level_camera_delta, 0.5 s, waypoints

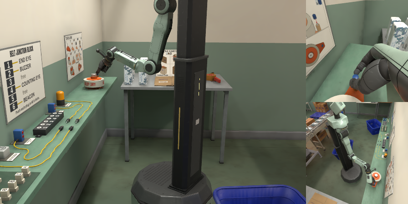R -430 440 2330, -58 82 3, 7 1 100, 4, tips 21 40 148, 21 73 150, 9 53 80, -14 51 72. Base. Camera 533, 0 28 96, 100 -1 0

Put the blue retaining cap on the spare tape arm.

R500499500500500500502t500499500i500501500m500500499r500500499 B500500500
